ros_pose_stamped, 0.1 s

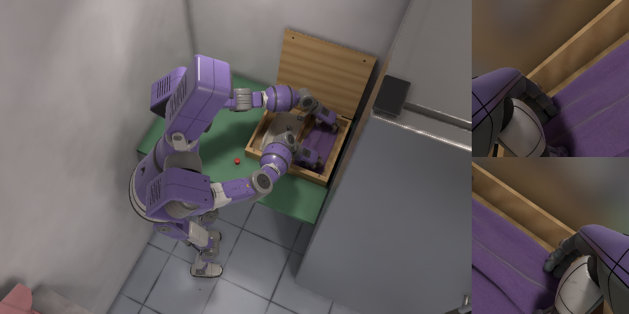R 521 151 26, 12 9 -99, 94 -33 9, 52, tips 15 13 124, 24 79 125, 6 80 125, -10 40 65. L 621 325 25, 13 9 -99, -92 39 -8, 41, tips 15 -20 124, 23 -78 125, 6 -74 124, -10 -41 64. Base. Camera 187 -711 1687, 1 48 -88, 100 -5 -2
right_pose: {position: {x: 0.5211, y: 0.1513, z: 0.0257}, orientation: {x: -0.811, y: -0.580, z: -0.074, w: 0.000}}
right_gripper: {position: 0.0515}
right_thumb: {thumb_x: 0.0149, thumb_y: 0.0129, thumb_z: 0.1239}
right_index: {index_x: 0.0235, index_y: 0.0793, index_z: 0.1252}
right_middle: {middle_x: 0.0062, middle_y: 0.0797, middle_z: 0.1252}
right_ring: {ring_x: -0.0100, ring_y: 0.0399, ring_z: 0.0654}
left_pose: {position: {x: 0.6205, y: 0.3246, z: 0.0250}, orientation: {x: -0.551, y: 0.831, z: 0.003, w: 0.079}}
left_gripper: {position: 0.0412}
left_thumb: {thumb_x: 0.0153, thumb_y: -0.0197, thumb_z: 0.1237}
left_index: {index_x: 0.0231, index_y: -0.0776, index_z: 0.1253}
left_middle: {middle_x: 0.0063, middle_y: -0.0742, middle_z: 0.1239}
left_ring: {ring_x: -0.0099, ring_y: -0.0406, ring_z: 0.0640}
base: {forward: 0.0000, left: 0.0000, turn_left: 0.000}

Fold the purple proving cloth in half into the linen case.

right_pose: {position: {x: 0.5152, y: 0.1549, z: 0.0231}, orientation: {x: -0.811, y: -0.580, z: -0.074, w: -0.001}}
right_gripper: {position: 0.0315}
right_thumb: {thumb_x: 0.0159, thumb_y: 0.0259, thumb_z: 0.1228}
right_index: {index_x: 0.0235, index_y: 0.0722, index_z: 0.1242}
right_middle: {middle_x: 0.0062, middle_y: 0.0725, middle_z: 0.1236}
right_ring: {ring_x: -0.0100, ring_y: 0.0399, ring_z: 0.0630}
left_pose: {position: {x: 0.6159, y: 0.3264, z: 0.0223}, orientation: {x: -0.551, y: 0.831, z: 0.001, w: 0.080}}
left_gripper: {position: 0.0277}
left_thumb: {thumb_x: 0.0158, thumb_y: -0.0289, thumb_z: 0.1231}
left_index: {index_x: 0.0233, index_y: -0.0731, index_z: 0.1246}
left_middle: {middle_x: 0.0063, middle_y: -0.0698, middle_z: 0.1238}
left_ring: {ring_x: -0.0099, ring_y: -0.0406, ring_z: 0.0612}
base: {forward: 0.0002, left: 0.0000, turn_left: 0.000}
